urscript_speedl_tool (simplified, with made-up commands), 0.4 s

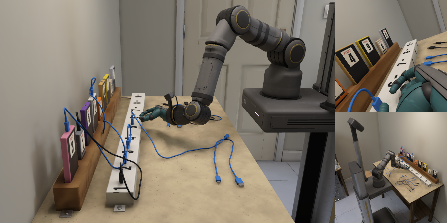R -91 366 984, -94 33 -4, -3 6 100, 13, tips 17 21 91, 15 56 92, 5 37 54. Base. Camera 1243, 0 33 95, 100 -1 0

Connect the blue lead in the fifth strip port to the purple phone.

speedl(in_tool([-0.041, -0.015, -0.149, 0.35, -0.79, -0.51]), a=5)
rq_move(210)
set_thumb([-0.003, 0.002, -0.001])
set_index([0.000, 0.000, 0.000])
set_middle([0.000, 0.000, 0.011])
set_base([0.000, 0.000, 0.000])
